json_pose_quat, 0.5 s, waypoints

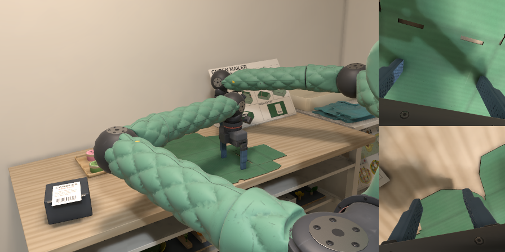R 991 -224 46, -7 0 -100, -95 30 7, 60. L 775 -104 15, 0 0 -100, -100 3 0, 110. Base. Camera -189 614 566, 82 -46 -33, -51 -86 -5
{"right": {"position": [0.991, -0.224, 0.046], "rotation": [0.029, 0.590, -0.807, -0.020], "gripper": 0.060}, "left": {"position": [0.775, -0.104, 0.015], "rotation": [0.001, -0.698, 0.716, 0.001], "gripper": 0.110}, "base": [0.000, 0.000, 0.000]}

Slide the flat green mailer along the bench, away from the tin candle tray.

{"right": {"position": [0.991, -0.225, 0.043]}, "left": {"position": [0.764, -0.116, 0.006], "rotation": [0.001, -0.694, 0.720, 0.002]}, "base": [0.000, 0.000, -0.001]}
